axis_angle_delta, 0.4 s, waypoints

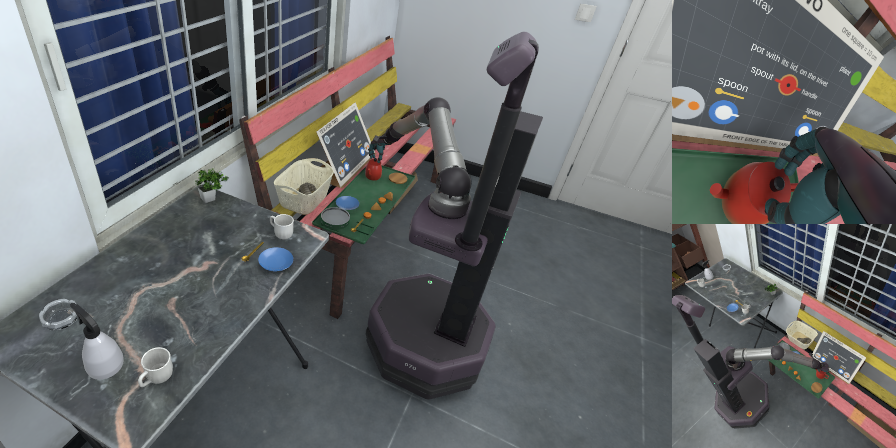R 546 -507 612, 0 -1 -100, 87 -50 0, 35, tips 15 22 125, 24 71 125, 7 72 126, -10 41 64, -21 39 58. Base. Camera -159 1415 1771, 33 -71 -62, -88 -47 7

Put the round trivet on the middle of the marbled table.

position: -1.7 -0.6 4.8; gripper: 3.5; thumb: 0.0 0.0 0.0; index: 0.0 0.0 0.0; middle: 0.0 0.0 0.0; ring: 0.0 -0.1 0.2; little: 0.0 0.0 0.1
